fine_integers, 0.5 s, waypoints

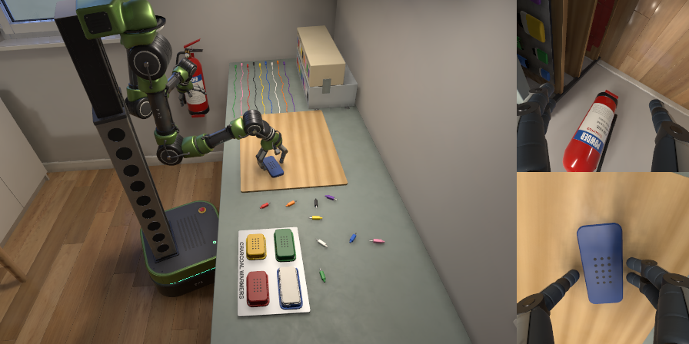R 441 -333 893, 0 0 -100, -100 1 0, 65, tips 0 -42 145, 12 40 146, -12 40 146. L 282 427 865, 33 34 -88, -94 6 -33, 126, tips 0 75 145, 12 -74 147, -12 -74 147. Base. Camera 21 -1331 1813, 25 70 -67, 92 -38 -6
44124,-33341,89332,22074,-22335,88,6496,0,-4174,14510,1151,4039,14624,-1151,4026,14633,28163,42748,86504,-18679,18684,109,12610,0,7519,14543,1152,-7409,14652,-1151,-7409,14652,0,0,0

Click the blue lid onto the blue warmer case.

44112,-33309,88560,22079,-22337,110,5717,0,-3724,14510,1151,3589,14624,-1151,3580,14632,28172,42727,86506,-18673,18681,116,12610,0,7520,14542,1152,-7410,14652,-1151,-7410,14652,1,2,-1
